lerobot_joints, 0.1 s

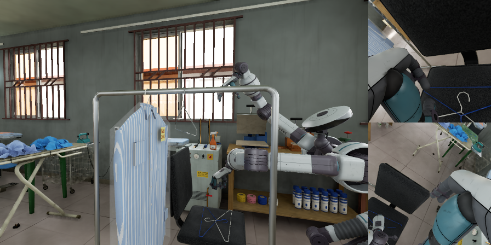R joints 170 31 -71 64 87 -115 34, 744 -215 1382, -13 1 -99, 99 0 -13, 119, tips 21 -14 152, 30 130 154, 6 130 155. L joints 134 10 -104 92 60 -96 118, 806 -100 702, 0 3 -100, -81 -58 -2, 10, tips 24 -37 134, 27 -79 136, 9 -54 93. Torso joints 197. Camera 710 1269 1247, 25 -97 -4, -97 -25 1
{"right_j1.pos": 169.7, "right_j2.pos": 31.0, "right_j3.pos": -70.8, "right_j4.pos": 64.0, "right_j5.pos": 87.1, "right_j6.pos": -115.1, "right_j7.pos": 34.0, "right_grip.pos": 100, "right_thumb_x.pos": 21.3, "right_thumb_y.pos": -13.6, "right_thumb_z.pos": 151.9, "right_index_x.pos": 30.0, "right_index_y.pos": 129.6, "right_index_z.pos": 153.6, "right_middle_x.pos": 5.7, "right_middle_y.pos": 130.2, "right_middle_z.pos": 154.5, "left_j1.pos": 133.9, "left_j2.pos": 10.3, "left_j3.pos": -103.7, "left_j4.pos": 92.2, "left_j5.pos": 59.7, "left_j6.pos": -96.1, "left_j7.pos": 118.3, "left_grip.pos": 8, "left_thumb_x.pos": 23.9, "left_thumb_y.pos": -36.9, "left_thumb_z.pos": 133.6, "left_index_x.pos": 26.6, "left_index_y.pos": -79.3, "left_index_z.pos": 135.7, "left_middle_x.pos": 8.5, "left_middle_y.pos": -54.2, "left_middle_z.pos": 92.8, "t1.pos": 196.8}

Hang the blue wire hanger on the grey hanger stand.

{"right_j1.pos": 169.8, "right_j2.pos": 31.0, "right_j3.pos": -70.8, "right_j4.pos": 63.9, "right_j5.pos": 87.1, "right_j6.pos": -115.2, "right_j7.pos": 33.9, "right_grip.pos": 100, "right_thumb_x.pos": 21.2, "right_thumb_y.pos": -13.5, "right_thumb_z.pos": 151.9, "right_index_x.pos": 30.0, "right_index_y.pos": 129.5, "right_index_z.pos": 153.6, "right_middle_x.pos": 5.7, "right_middle_y.pos": 130.2, "right_middle_z.pos": 154.5, "left_j1.pos": 129.8, "left_j2.pos": 7.9, "left_j3.pos": -103.8, "left_j4.pos": 89.3, "left_j5.pos": 57.0, "left_j6.pos": -94.0, "left_j7.pos": 119.3, "left_grip.pos": 8, "left_thumb_x.pos": 24.0, "left_thumb_y.pos": -36.9, "left_thumb_z.pos": 133.6, "left_index_x.pos": 26.6, "left_index_y.pos": -79.4, "left_index_z.pos": 135.6, "left_middle_x.pos": 8.5, "left_middle_y.pos": -54.3, "left_middle_z.pos": 92.1, "t1.pos": 195.8}
